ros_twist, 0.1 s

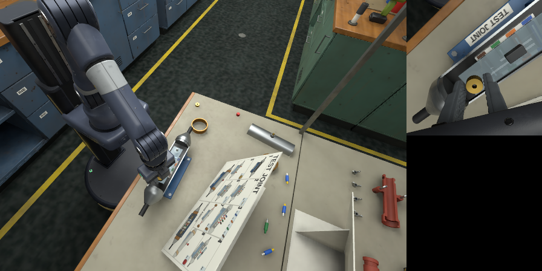R 457 -122 106, 0 0 -100, 25 97 0, 28. Base. Camera 680 -304 785, -23 51 -83, 86 51 8

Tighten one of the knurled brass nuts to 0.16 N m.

twist: {linear: {x: 0.007, y: 0.002, z: -0.002}, angular: {x: 0.00, y: 0.00, z: 2.02}}
gripper: {position: 0.028}
cmd_vel: {linear: {x: 0.000, y: 0.000}, angular: {z: 0.00}}
